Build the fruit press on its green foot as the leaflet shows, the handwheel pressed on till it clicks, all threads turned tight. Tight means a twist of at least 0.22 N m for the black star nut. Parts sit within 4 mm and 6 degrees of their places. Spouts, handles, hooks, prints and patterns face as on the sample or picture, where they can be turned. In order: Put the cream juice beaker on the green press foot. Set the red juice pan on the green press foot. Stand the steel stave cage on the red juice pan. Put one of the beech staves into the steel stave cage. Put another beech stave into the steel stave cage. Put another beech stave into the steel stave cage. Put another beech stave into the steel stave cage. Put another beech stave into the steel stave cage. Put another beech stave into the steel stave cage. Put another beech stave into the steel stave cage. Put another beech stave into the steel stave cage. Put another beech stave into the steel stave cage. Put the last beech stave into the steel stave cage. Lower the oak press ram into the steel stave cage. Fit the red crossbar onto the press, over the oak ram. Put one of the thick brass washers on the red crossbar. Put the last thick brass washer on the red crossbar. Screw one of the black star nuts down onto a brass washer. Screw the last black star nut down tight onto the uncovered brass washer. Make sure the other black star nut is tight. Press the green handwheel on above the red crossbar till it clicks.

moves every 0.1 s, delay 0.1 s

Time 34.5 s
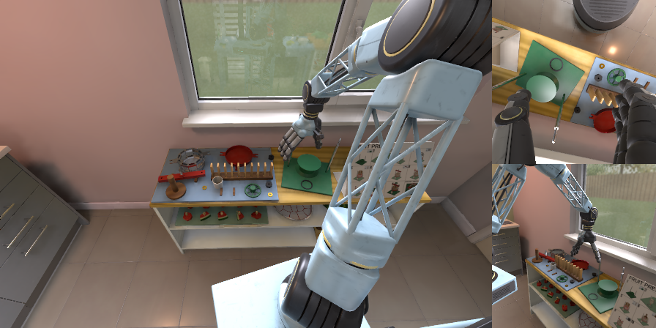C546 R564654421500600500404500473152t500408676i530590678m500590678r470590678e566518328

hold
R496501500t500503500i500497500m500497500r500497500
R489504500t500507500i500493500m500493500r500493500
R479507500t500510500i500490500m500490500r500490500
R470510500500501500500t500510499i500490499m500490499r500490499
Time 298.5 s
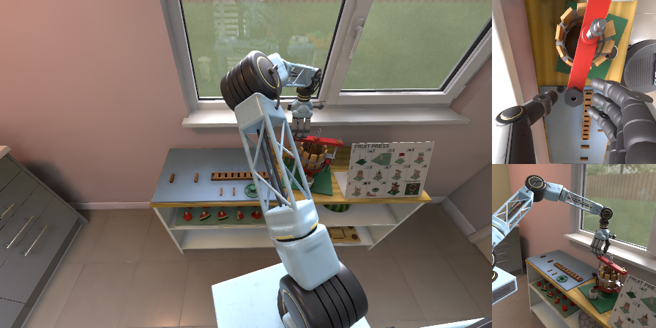C546 R565655459500600500497500400062t500458675i530538678m500544678r470538678e502554367

R499482500500499500500m500497500
R498486501500494500500m500497500
R497491502500489500500
R497495502500485500500
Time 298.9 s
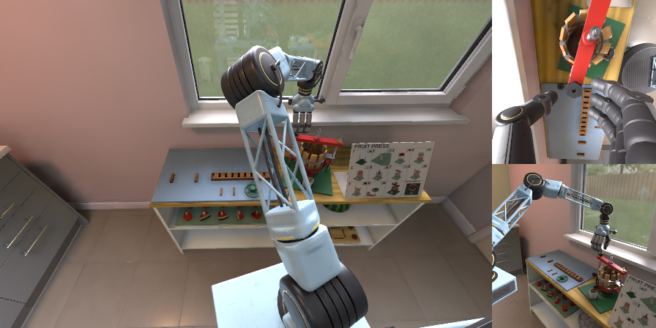C546 R565648459500600500503500400059t500458675i530539678m500540678r470539678e503551365

R496498502500483500500
R496499502500482500500
R495500503500481500500
R495500503500481500500
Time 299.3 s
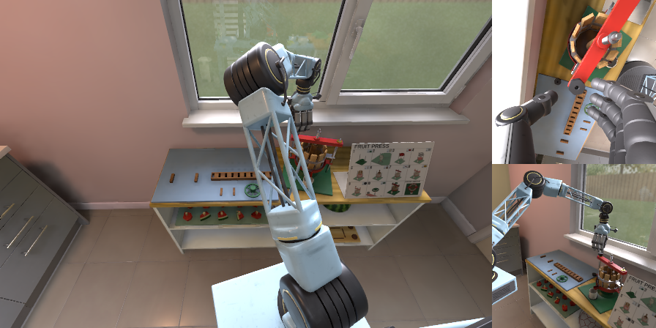C546 R563647460500600500528500404058t500458675i530539678m500540678r470539678e505549364

R495501503500481500500
R495501502500481500500
R496501502500481500500
R496500502500482500500e502499500
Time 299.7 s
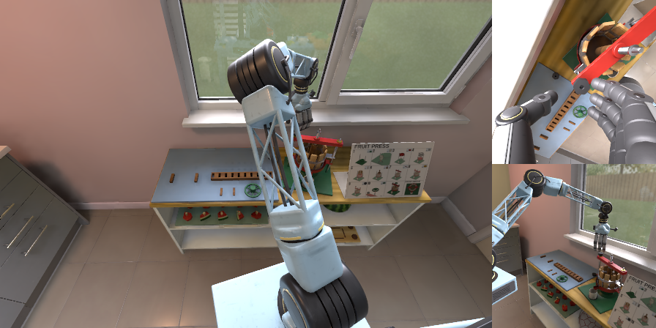C546 R561648461500600500555500416058t500458675i530539678m500540678r470539678e507547363

R496501502500482500500
R495501503500481500500
R496500503500481500500
R495500503500481501500
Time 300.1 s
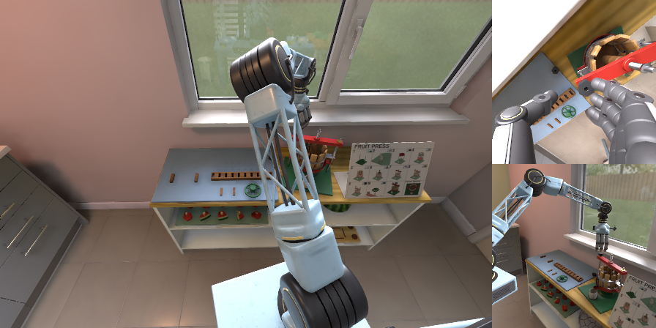C546 R559648462500600500576500435058t500458675i530539678m500540678r470539678e509547363

R495500502500482501500
R495500502500482500500
R495501502500481500500
R495501502500481500500
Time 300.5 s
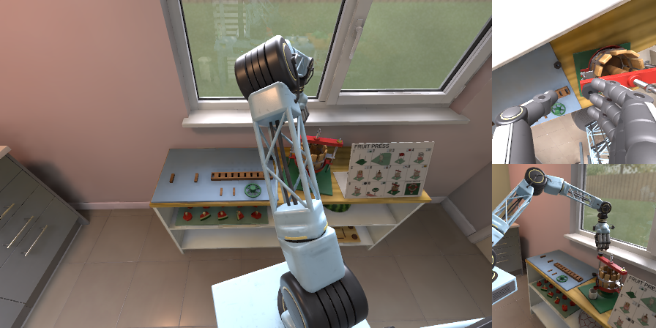C546 R557648464500600500591500459058t500458675i530539678m500540678r470539678e511545363

R496501502500482500500
R496500502500482500500
R495501503500481500500
R496501503500481500500
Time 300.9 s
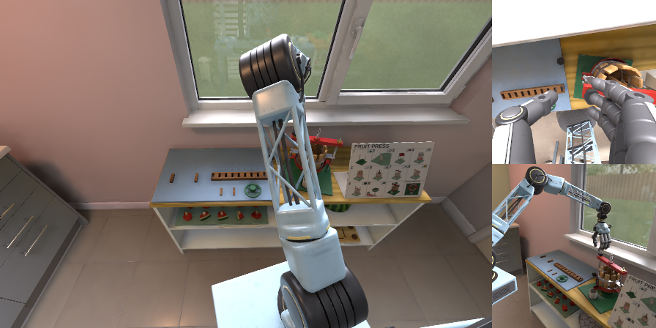C546 R555649465500600500599500487058t500458675i530539678m500540678r470539678e513544363

R495500503500481501500
R495500503500482501500
R496501502500482500500
R496501502500481500500e501499500
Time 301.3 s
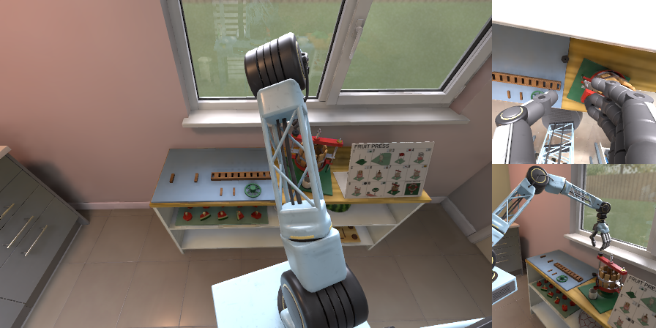C546 R553649466500600500599500515058t500458675i530539678m500540678r470539678e516544363

R495500502500481500500
R495501502500482500500
R495501502500482500500
R495501503500481500500
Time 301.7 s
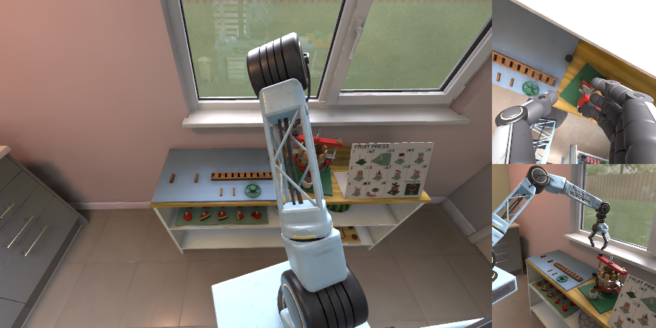C546 R551650467500600500589500546058t500458675i530539678m500540678r470539678e517543363

R495501503500481500500
R496503502500482501500
R496507502500482501500
R496515503500481500500
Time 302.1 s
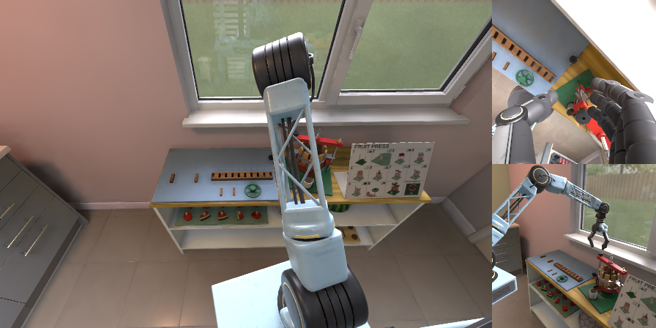C546 R549651468500600500575500566058t500458675i530539678m500540678r470539678e519543363

R495524503500481500500
R495532502500482500500
R495536502501481500500
R495538502501481500500
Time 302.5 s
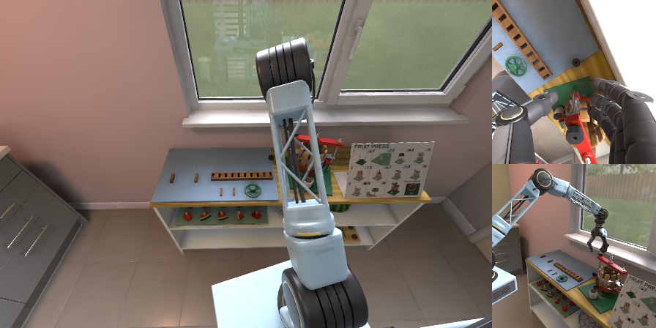C546 R547662469500600500553500585058t500458675i530539678m500540678r470539678e521546366

R496538502500482500500
R496537502500482501500
R495537502500481501500
R496537502501481500500e502517512
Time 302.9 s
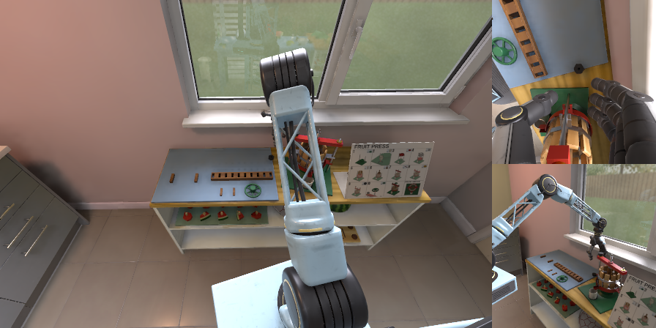C546 R545679470500600499527501596058t500458675i530539678m500540678r470539678e524552371

R495538502501481500500
R494537502500482500500
R496536503500482500500
R496535503501482500500
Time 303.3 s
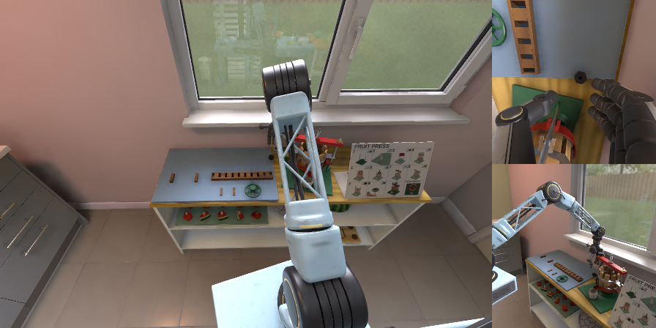C546 R543695471500600499498501600058t500458675i530539678m500540678r470539678e525560377

R496533502501484500500
R497528501500487500500
R498521501500490501500
R498514500501493501500
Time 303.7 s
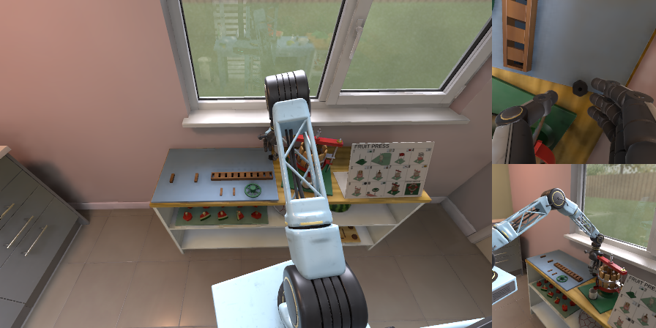C546 R541708472500600499476501597058t500458675i530539678m500540678r470539678e528568382

R498507500501495500500
R499503500
hold
R501500500
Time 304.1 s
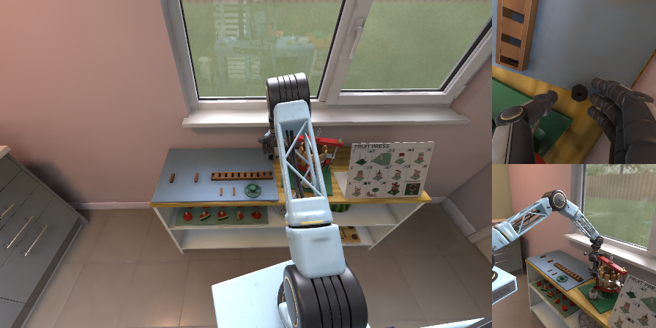C546 R541712473500600500470500595058t500458675i530539678m500540678r470539678e529570383

hold
R500501500t500502500i500498500m500498500r500498500
R500506502500501500500t500505500i500494500m500495500r500494500
R500511504t500509500i500491500m500491500r500491500
R500514506t500511500i500489500m500489500r500489500
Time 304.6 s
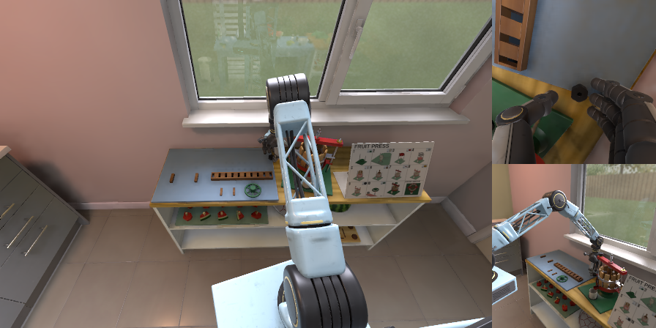C546 R541712473500600500470500596055t500459675i530537678m500538678r470537678e529571384

R500513507t500510500i500495500m500490500r500495500
R500511505t500504500i500495500m500496500r500495500
R500507503t500504500m500497500
R500503501t500503500r500497500
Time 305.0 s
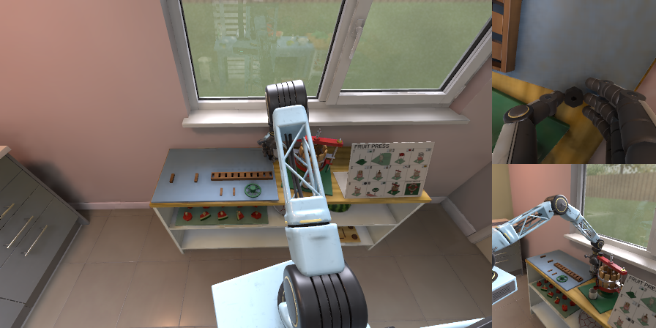C546 R541718475500600500471500596034t500470675i530528678m500527678r470528678e529577386

Rt500513496i500493498m500494498r500493498
Rt500519493i500490497m500490497r500490497
Rt500514495i500493498m500491498r500493498
Rt500512496m500489497r500496499
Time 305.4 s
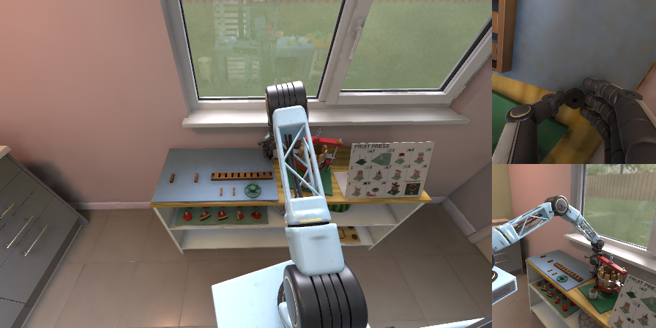C546 R541719476500600500471500596029t500475674i530521676m500528678r470521676e529577387

Rt500514495i500497499m500484496r500496499
Ri500497499m500483495
Rt500516495i500495499m500481495r500495499
R500499500t500515495
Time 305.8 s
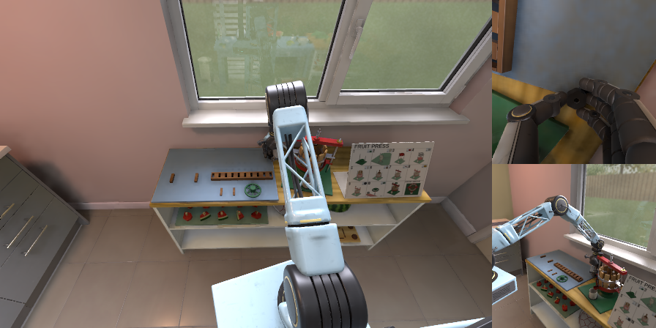C546 R541719476500600500471500596029t500477674i530517675m500529678r470516675e529577387

R500494497t500514496i500498500m500484496r500498500
R500489495t500511497i500500501r500500501
R500483495t500506498i500503501m500485496r500503501
R500477497t500502500i500504502m500487497r500505502
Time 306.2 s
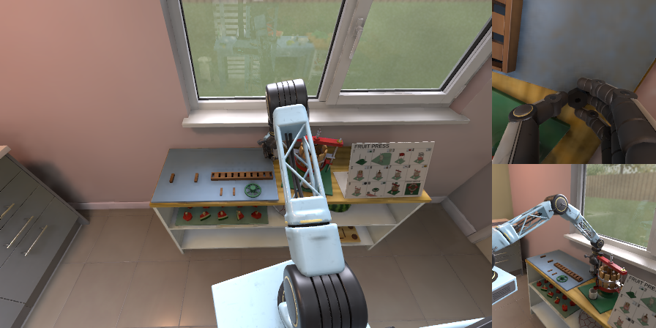C546 R541717474500600500471500596029t500479674i530514675m500531679r470513675e529575385

R500469496499499500500t500501500i500505502m500488498r500505502
R501459494499498500500t500500501i500505502m500490498r500505502
R501451492500497500500t500499500i500504501r500504501
R500448491500497500500m500493498
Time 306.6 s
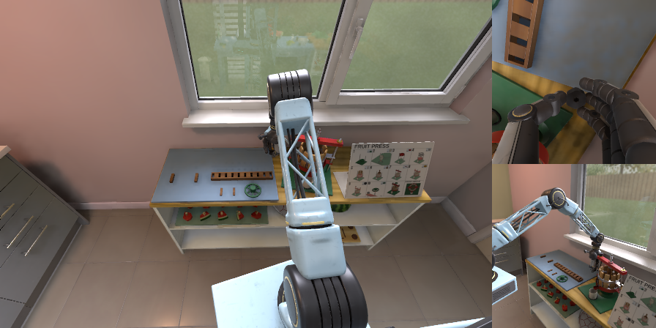C546 R541703473500600500469500595030t500475676i530518677m500529679r470518677e529565381

R500447489499496500500i500502500r500502500e498467478
R502449485499495500500e499467476
R505454476499491500500t500504499m500493498
R509458467499487500500t500507498i500498500m500492498r500498500
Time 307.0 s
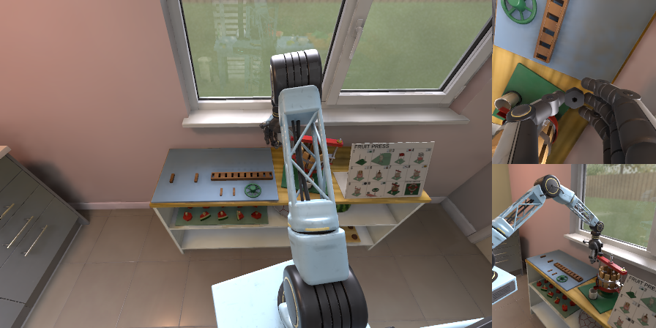C546 R541681467500600500464499593031t500472676i530521677m500527679r470521678e529550370

R512460466500485500500t500510497i500497499m500491497r500497499
R515460468499484500500
R520460470499484500500t500508498m500492498
R524461474499484500500t500505498
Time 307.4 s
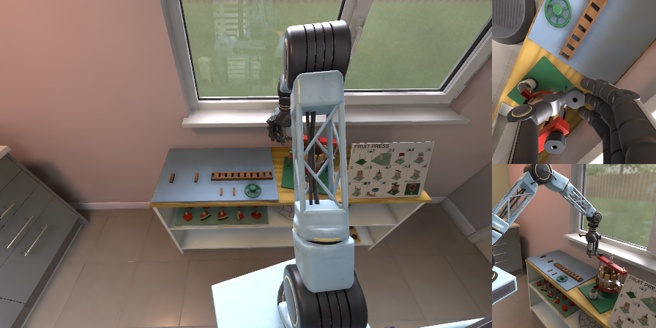C546 R546663453500600501445499583030t500474676i530519677m500527678r470519677e534534356

R530467477499483500500t500504499i500501500r500501500
R535475481499482500500t500503499i500501501m500492498
R541483486499482500500m500491498
R546486490499482500500t500504499m500490497
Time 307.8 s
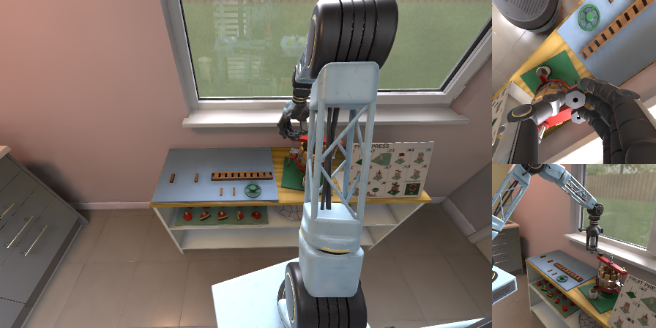C546 R558649443500600501425499566030t500474676i530519677m500528679r470519677e542524343

R549488495499482500500
R552489500500483500500
R554491504500484500500m500492498
R553494508500484500500
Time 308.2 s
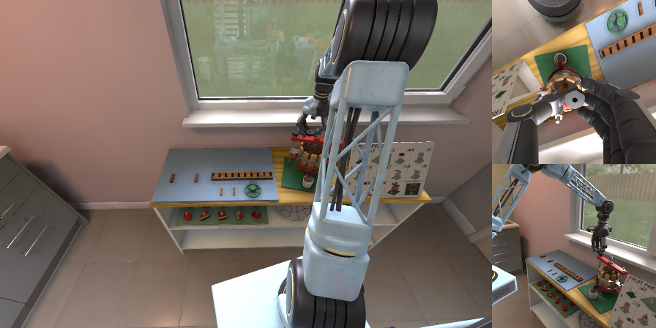C546 R579643440500600500410500544030t500473676i530520677m500527678r470519677e552523340

R553498510500485500500
R551504512500487500500
R547511513500489499500t500504499e522519519
R541517513500491499500
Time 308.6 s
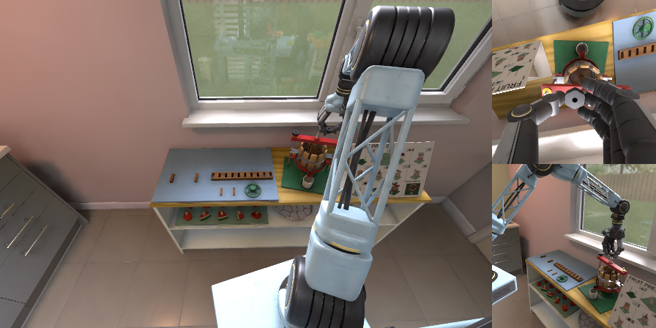C546 R602642444499600500403499523030t500473676i530520677m500527678r470519677e564528345

R532517511500493500500
R525514508501494500500
R517509505501496499500
R509506503r500501501
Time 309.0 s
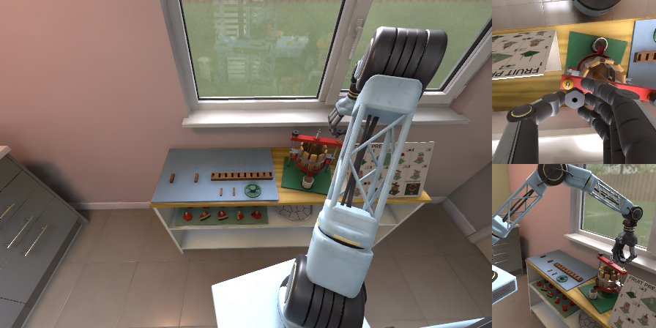C546 R617649449499600499401499511030t500473676i530520677m500527678r470519677e573537352

R504502502
Ri500501500m500493498
Rt500503499
hold
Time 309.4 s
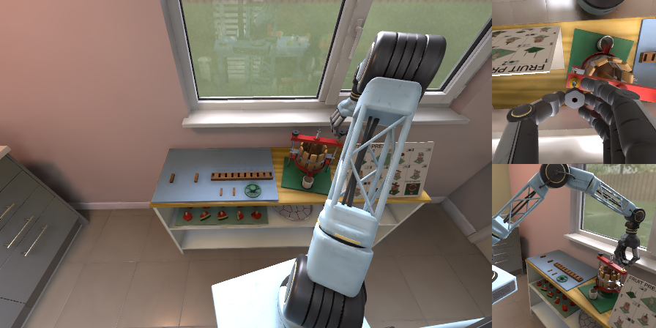C546 R620651450500600500400500509030t500473676i530520677m500527678r470520678e574538353

hold
R500503496500499501500t500504499m500492498
R500505492t500505499i500499500r500499500
R501506491500500501500t500506499
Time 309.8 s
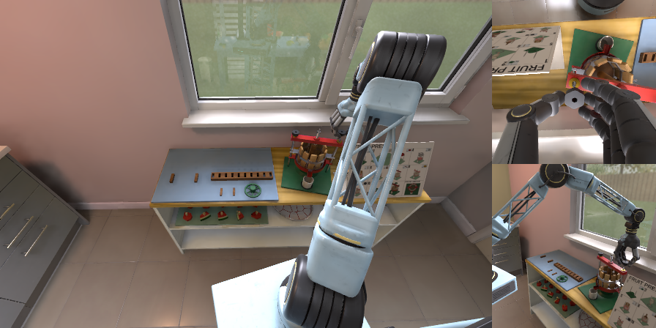C546 R620651449500600500400500509031t500473676i530521677m500527678r470520678e574538353

R500506494m500492498
R500506497t500505499
R500505499t500503499i500501500m500493499r500501500
R500505500t500502499m500494499
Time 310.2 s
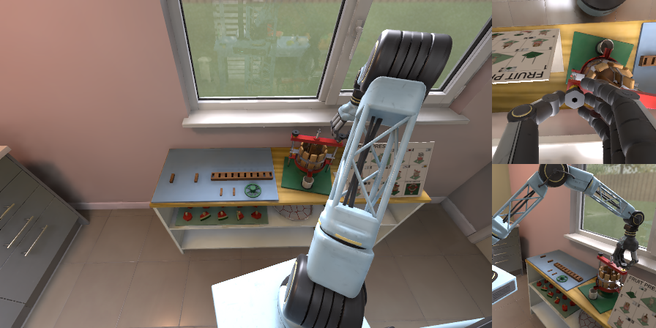C546 R620654446499600500400499509030t500473676i530520677m500527678r470520678e575537352

R499505500i500502500
R500503500m500495498r500501500
R500501500t500502499m500495499r500501500
Rt500504499m500494498
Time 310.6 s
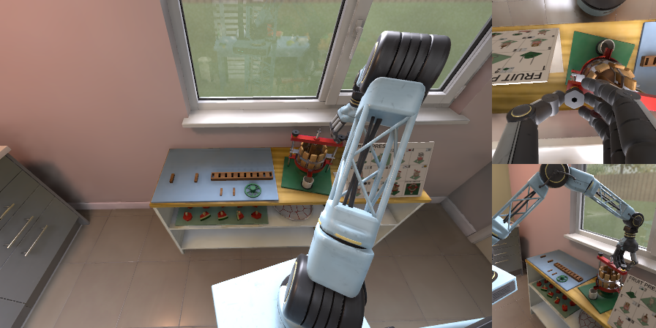C546 R620656446499600500400499509031t500472676i530521677m500527679r470521678e575538352

Rt500506498i500498500m500492498r500499499
Rt500509497i500497499m500491497r500497499
R499500500
R499501500500502499500t500508498
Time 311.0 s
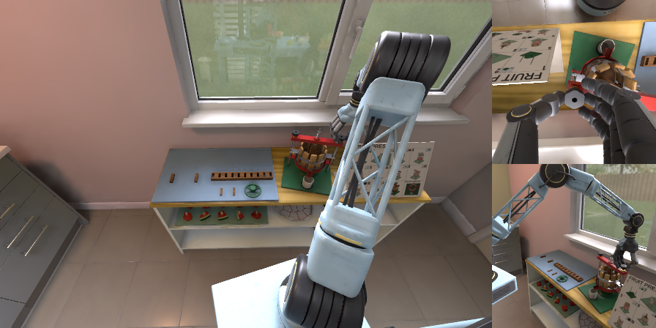C546 R620656446499600500400499509030t500473676i530520677m500527679r470520677e575538352

R499501500500511498500
R499500500500523499500
R499500500500535500500
R499500500500542500500t500507498m500492498
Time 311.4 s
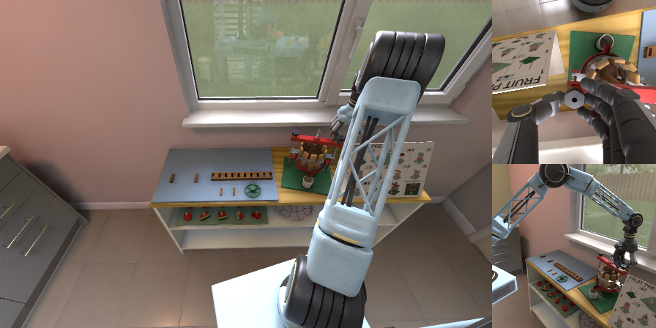C546 R620656446500600500403500526030t500473676i530519677m500527678r470518677e573538353

R499500500500546500500t500506498m500493498r500501500
R499500500500547500500i500501500m500492498
R499500500500547500500
R500500500500547500500e481504510
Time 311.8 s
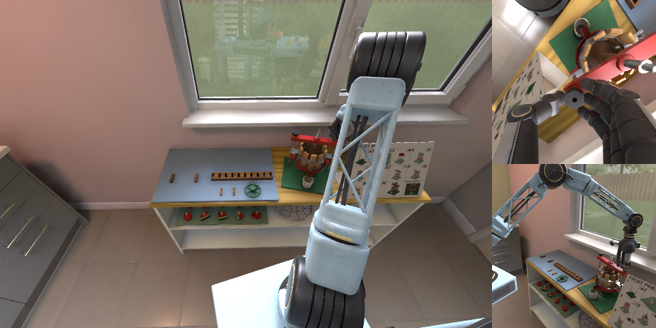C546 R620656446500600500440500580030t500473676i530519677m500527678r470519677e567538356

R500500500499546500500t500508498i500499500r500499500
R499500501499546499500t500509498m500491498
R500500501500547499500t500509497
R500500500500547500500
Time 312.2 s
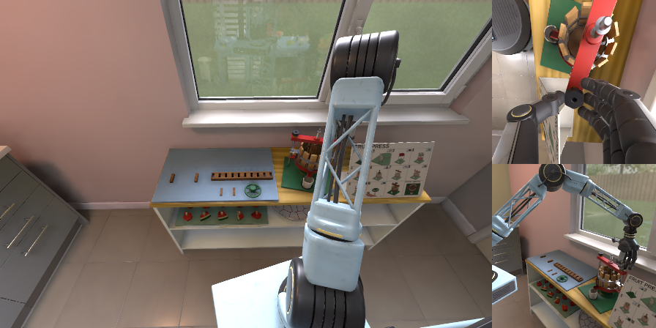C546 R620657446500600500507500600030t500473676i530519677m500526678r470519677e560540360

R500500500500546500500t500508497m500493498
R500500501500546499500t500506498i500501500r500501500
R500500501500547499500
R500500501500547500500
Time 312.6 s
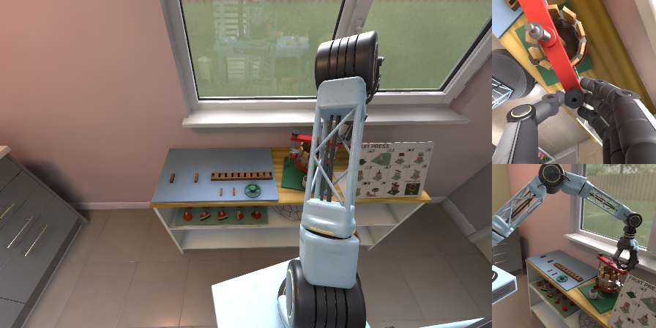C546 R620656446500600500570500572030t500473676i530519677m500526678r470518677e553542363

R501500500500546500500t500508498
R501500500500545500500t500510497i500499500m500492498r500499500
R500500500500544500500i500498500m500491498r500498500e484511510
R501500500500544500500
